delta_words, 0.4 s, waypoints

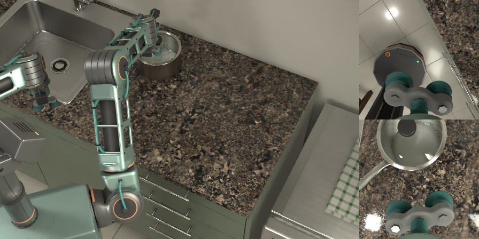R -153 1378 1294, 1 94 35, 100 1 -8, 40. L -469 1355 1053, 0 100 0, 96 0 27, 40. Camera 1615, -3 81 59, 100 4 0

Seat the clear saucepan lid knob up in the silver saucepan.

done
